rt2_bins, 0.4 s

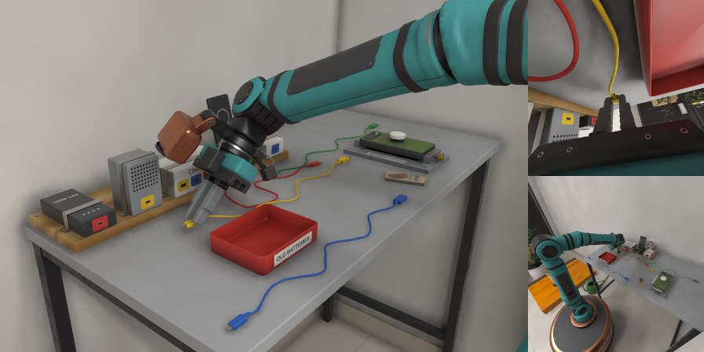R 631 3 40, 20 64 -75, -95 30 0, 12. Camera 131 576 431, 49 -78 -39, -85 -53 0

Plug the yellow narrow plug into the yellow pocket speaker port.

0 139 131 146 128 127 44 255
